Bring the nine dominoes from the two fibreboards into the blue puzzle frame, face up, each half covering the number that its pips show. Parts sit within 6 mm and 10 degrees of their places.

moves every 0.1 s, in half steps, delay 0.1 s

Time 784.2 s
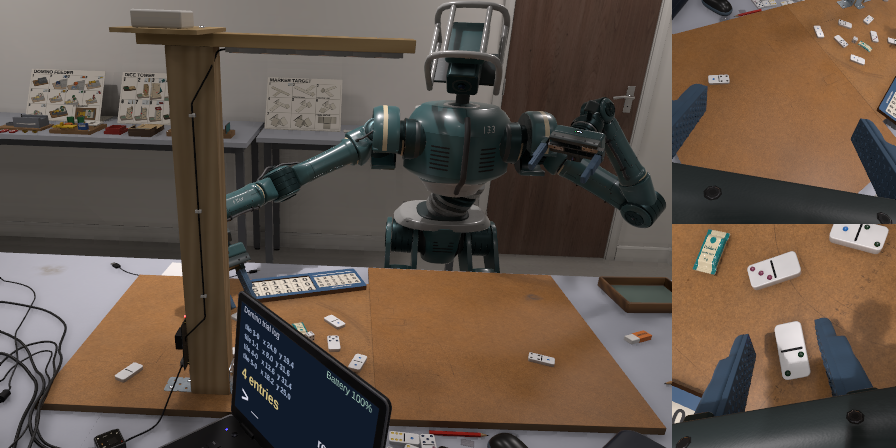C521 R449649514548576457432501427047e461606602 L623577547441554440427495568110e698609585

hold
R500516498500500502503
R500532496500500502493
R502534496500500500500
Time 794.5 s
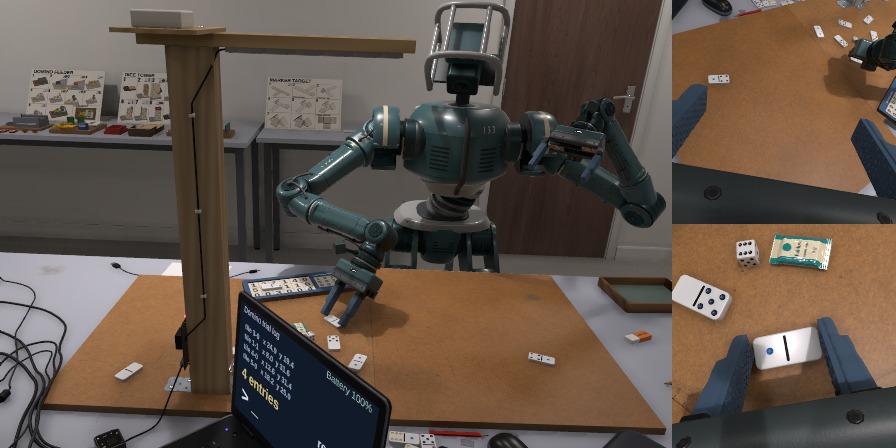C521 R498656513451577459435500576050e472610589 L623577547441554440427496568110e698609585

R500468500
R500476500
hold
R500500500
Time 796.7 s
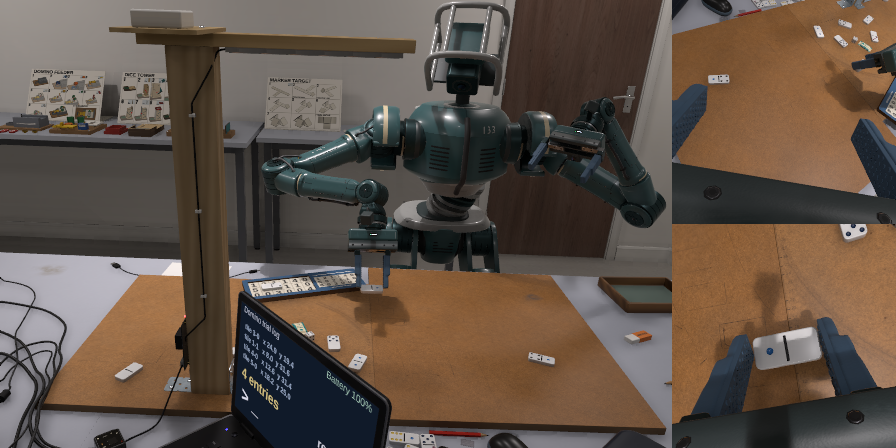C521 R521640523503584445400500495050e460600599 L623577547441554440427496568110e698609585

R533492517500464500500e492484506
R535492517500462500500
R533492515500462500500
R533494517500462498500
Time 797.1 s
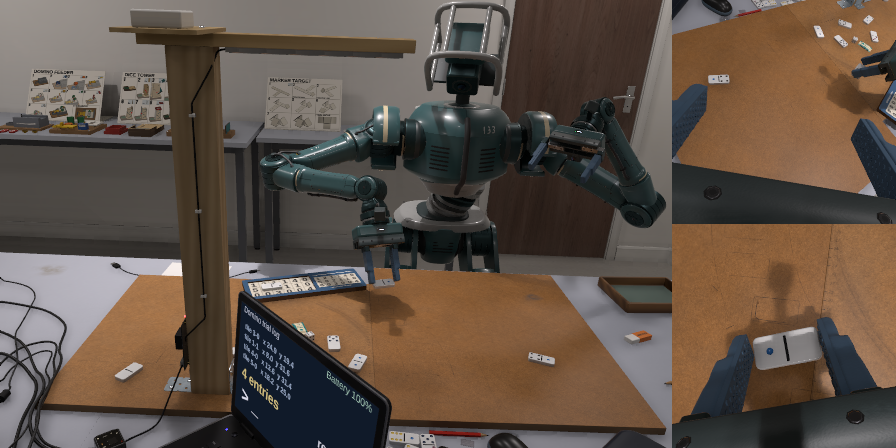C521 R528639527518584448405500467050e459597600 L623577547441554440427495568110e698609585

R533494517498464498500
R533492517498464498500
R533494517498462498500
R533494517498462498500
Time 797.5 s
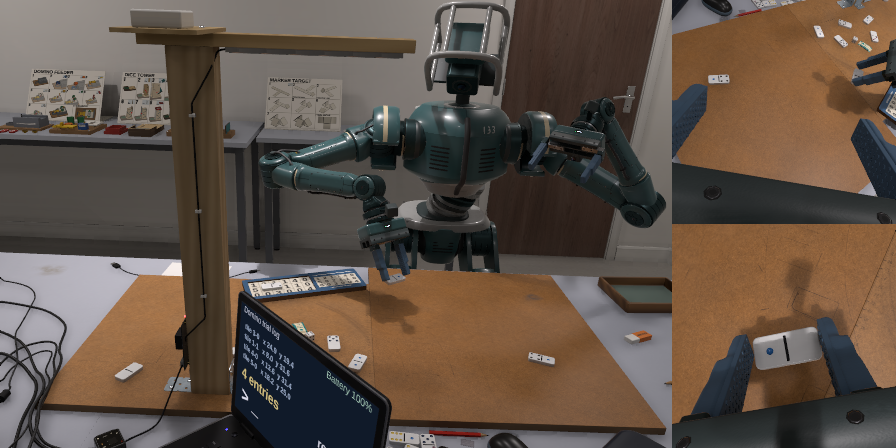C521 R535637530532583454418500443050e458596601 L623577547441554440427496568110e698609585

R533496519498462498500
R533496519498462496500
R533496517498462496500
R531498517498462496500
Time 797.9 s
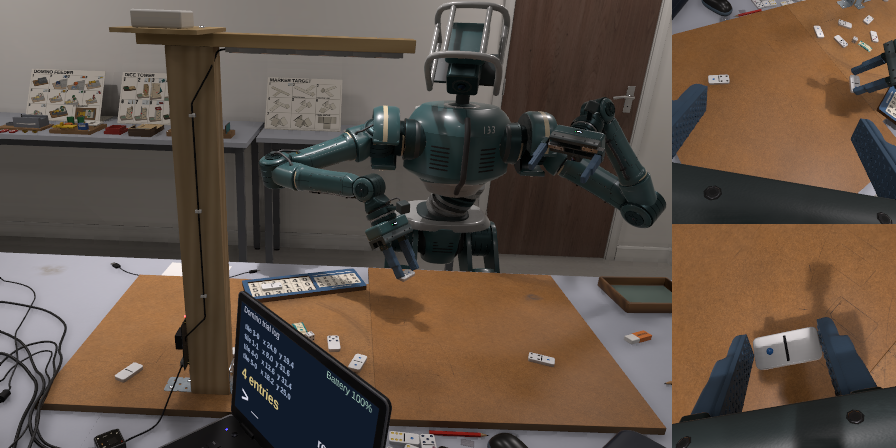C521 R542636534545581464437500422050e459596601 L623577547441554440427496568110e698609585

R531498519498462496500
R531500519498464494500
R529504517496466492500
R527506515496468492500
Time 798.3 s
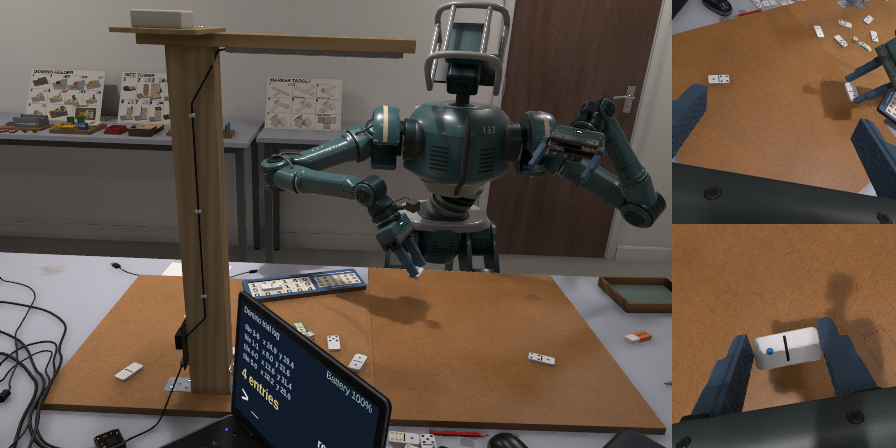C521 R549636538557579476461500408050e460597599 L623577547441554440427496568110e698609585

R518508511498476494500
R510510508500486496500
R504508504500494498500
hold
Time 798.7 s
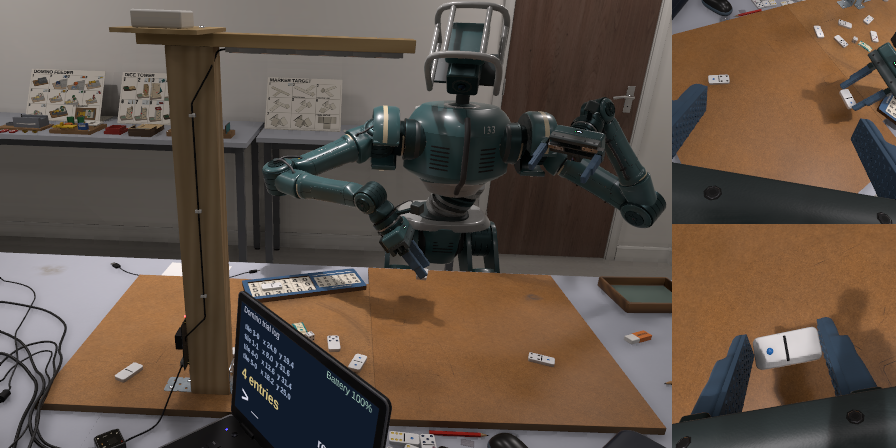C521 R552638540563576484476500403050e461600598 L623577547441554440427496568110e698609585

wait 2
B500499500
B500497500
B500493500
B500490500
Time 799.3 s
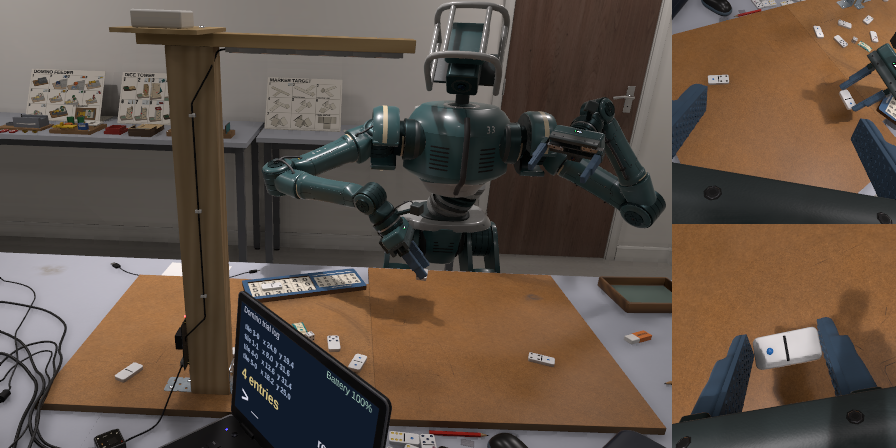C521 R552638540563576484476500403050e461600598 L622577547441554440427495568110e698609585

B500486500
B500483500
B500480500
B500477500
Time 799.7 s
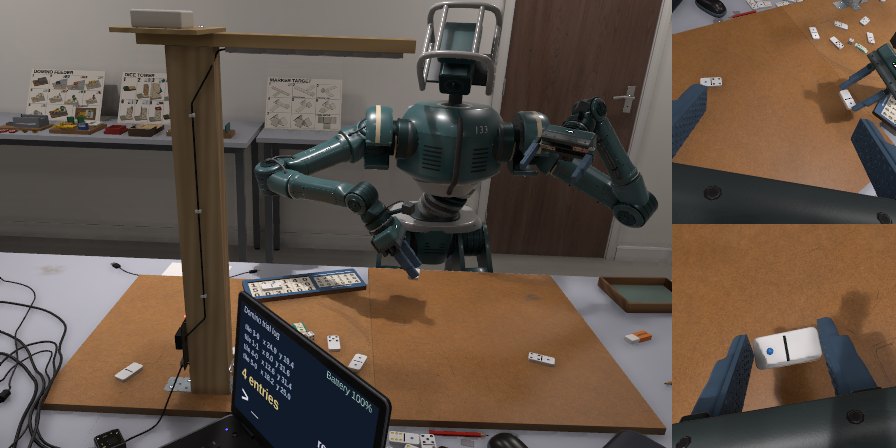C521 R546638540563576484476500403050e455600598 L617577547441554440427495568110e692609585

B500474500
B500472500
B500470500
B500467501
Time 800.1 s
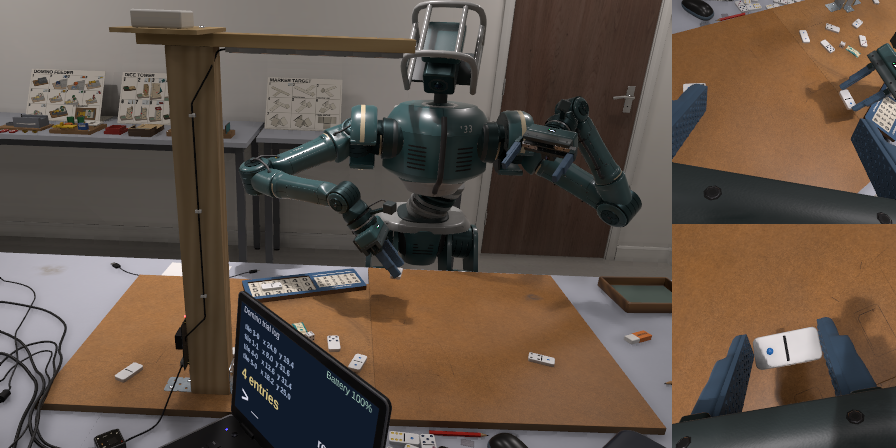C521 R535638540563576484476500403050e444600598 L606577548441554440427495568110e681609585

B500465501
B500464500
B500463500
B500462500
